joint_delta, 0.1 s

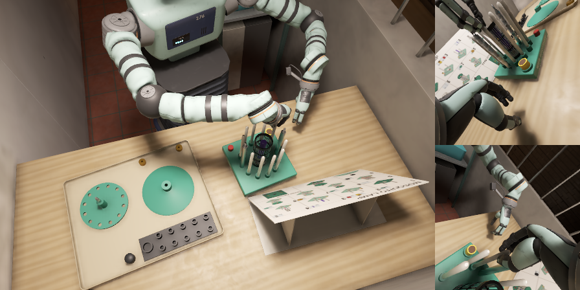R joints 100 29 -67 66 133 -78 -15, 555 77 190, 0 0 -100, -3 100 0, 4, tips 13 29 104, 20 47 105, 6 45 105. L joints 38 59 -22 114 88 -82 28, 509 223 63, 0 0 -100, -77 64 0, 30, tips 12 -18 105, 20 -61 106, 5 -61 105. Torso joints 192. Base. Camera 905 -325 1000, -41 22 -89, 49 87 -1

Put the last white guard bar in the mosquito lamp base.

R500499500499499501500496t500504499i500499500m500500500 L501500500500500500500501t500500500i500500500m500500500 B500500500
